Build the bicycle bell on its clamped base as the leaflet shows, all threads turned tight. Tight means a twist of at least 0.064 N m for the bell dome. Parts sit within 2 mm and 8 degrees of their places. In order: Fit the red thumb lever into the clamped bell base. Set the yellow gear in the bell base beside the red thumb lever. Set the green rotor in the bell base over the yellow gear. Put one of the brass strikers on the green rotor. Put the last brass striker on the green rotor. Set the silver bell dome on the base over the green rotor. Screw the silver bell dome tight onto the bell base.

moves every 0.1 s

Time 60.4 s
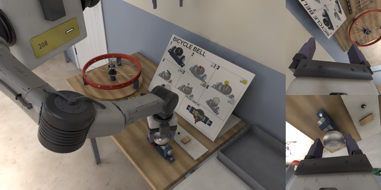C541 R510663380500600500596500527066e455586329 L520580481510599486401512513094e465480454

R500500500500444500500
R500500500500444501500
R500500500500445501500
R500500500500445500500
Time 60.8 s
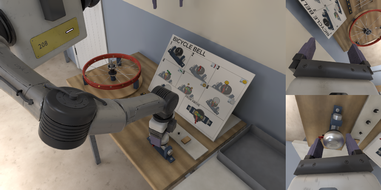C541 R510663380500600500544500590066e456583330 L520580481510599486401512513094e465480454

R500500500500448500496
R500500500500468500500
R501500500500489500500
hold
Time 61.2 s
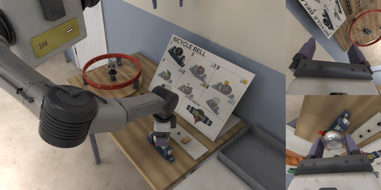C541 R510663380500600500506500600062e456582330 L520580481510599486401512513094e465480454

R500500500500500500496
hold
R500500500500500500496
hold
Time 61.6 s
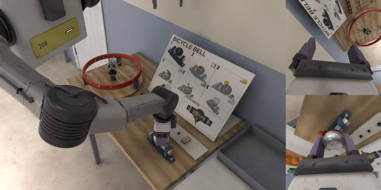C541 R510663380500600500506500600057e456582330 L520580481510599486401512513094e465480454

R500500500500504500496
R500500500500524500500
R500500500500544500500
R500500500500553500500e499501499
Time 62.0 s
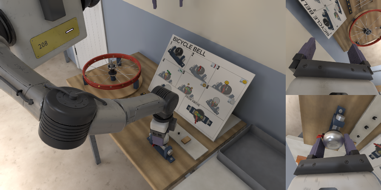C541 R510663380500600500539500592057e456583330 L520580481510599486401512513094e465480454

R500500500500555500500
R500500500500556500500
R500500500500556500500
R500500500500556500500
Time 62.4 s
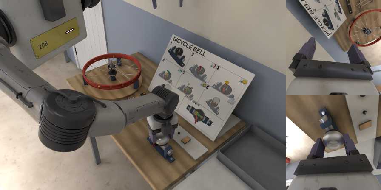C541 R510663380500600500595500532057e455585330 L520580481510599486401512513094e465480454

R500500500500556500500
R500500500500556500500
R500500500500555500500
R499500500500555500500
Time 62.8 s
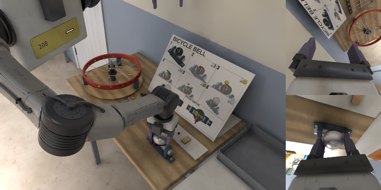C541 R510663380499600500587501451057e454588329 L520580481510599486401512513094e465480454

R499500500500556499500
R499500500500555500500
R499500500500555500500
R499500500500556500500
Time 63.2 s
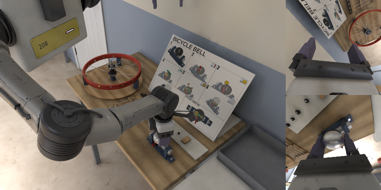C541 R510663380500600500511500401057e452592329 L521580481510599486401512513094e465480454

R499500500500556500500e498506501
R499500500500556501500
R499500500500555500500
R499500500500555500500
